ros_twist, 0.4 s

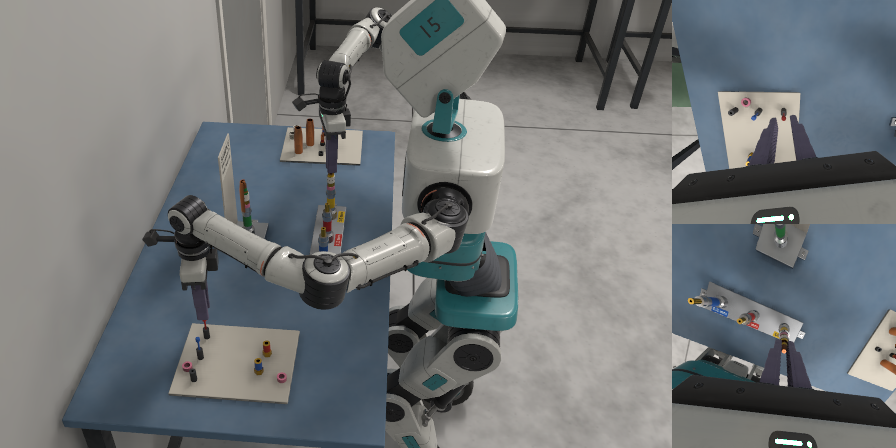R 346 -95 1021, 0 0 -100, 35 -94 0, 11. L 539 387 938, 0 0 -100, 26 -97 0, 24. Base. Camera 78 1370 2008, 13 -77 -62, -98 -18 1

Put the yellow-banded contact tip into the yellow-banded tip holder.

right_twist: {linear: {x: 0.000, y: 0.000, z: -0.009}, angular: {x: 0.00, y: 0.00, z: 0.00}}
right_gripper: {position: 0.000}
left_twist: {linear: {x: 0.000, y: 0.000, z: 0.000}, angular: {x: 0.00, y: 0.00, z: 0.00}}
left_gripper: {position: 0.024}
cmd_vel: {linear: {x: 0.000, y: 0.000}, angular: {z: 0.000}}
